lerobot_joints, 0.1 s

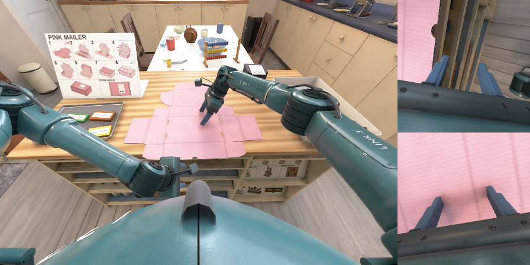R joints 79 5 -90 34 -72 70 -68, 616 -18 822, -2 42 -91, 100 3 -1, 80. L joints 87 30 -127 133 -154 64 33, 346 60 785, 46 -25 -85, -88 -2 -47, 54. Torso joints 348. Base. Head 0 48. Camera 108 0 1274, 67 0 -74, 0 -100 0
{"right_j1.pos": 79.1, "right_j2.pos": 4.8, "right_j3.pos": -90.5, "right_j4.pos": 34.1, "right_j5.pos": -71.5, "right_j6.pos": 70.2, "right_j7.pos": -68.0, "right_grip.pos": 73, "left_j1.pos": 87.5, "left_j2.pos": 29.8, "left_j3.pos": -126.5, "left_j4.pos": 132.6, "left_j5.pos": -154.3, "left_j6.pos": 64.3, "left_j7.pos": 33.2, "left_grip.pos": 49, "t1.pos": 347.9, "forward.pos": 0.0, "left.pos": 0.0, "turn_left.pos": 0.0, "pan.pos": -0.1, "tilt.pos": 48.1}

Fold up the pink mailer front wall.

{"right_j1.pos": 78.4, "right_j2.pos": 4.6, "right_j3.pos": -90.7, "right_j4.pos": 33.6, "right_j5.pos": -71.8, "right_j6.pos": 69.5, "right_j7.pos": -68.3, "right_grip.pos": 73, "left_j1.pos": 86.1, "left_j2.pos": 31.0, "left_j3.pos": -124.5, "left_j4.pos": 129.6, "left_j5.pos": -152.9, "left_j6.pos": 61.9, "left_j7.pos": 29.0, "left_grip.pos": 49, "t1.pos": 346.8, "forward.pos": 0.1, "left.pos": 0.0, "turn_left.pos": 0.0, "pan.pos": -0.1, "tilt.pos": 48.1}
